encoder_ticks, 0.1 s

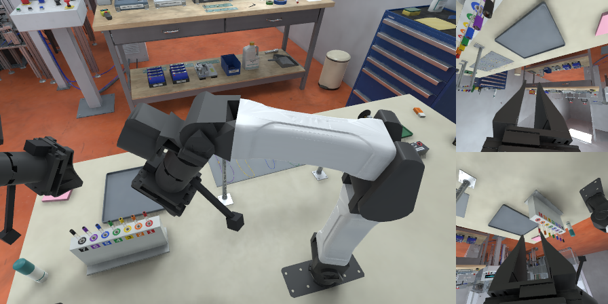R joints 68 1 84 66 97 11, 200 16 215, 29 40 -87, -82 57 -1, 30. L joints 2 -28 114 53 64 -34, 322 236 211, 57 -47 -68, 69 72 9, 22. Camera -82 -20 647, 68 -17 -72, -24 -97 0
2824,2063,3001,2799,3152,2176,30,2074,1729,3348,2649,2773,1665,22

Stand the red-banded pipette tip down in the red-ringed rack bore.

done
